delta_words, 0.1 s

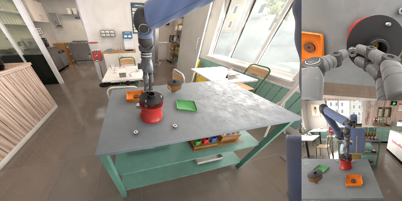R -24 299 583, 0 100 0, 25 -1 -97, 14, tips 0 -19 177, 15 17 178, -15 17 178. Camera 1336, 0 57 82, 100 0 0

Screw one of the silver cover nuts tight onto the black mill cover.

R left 1 ccw 25 open 1t500500500i500500500m500500500
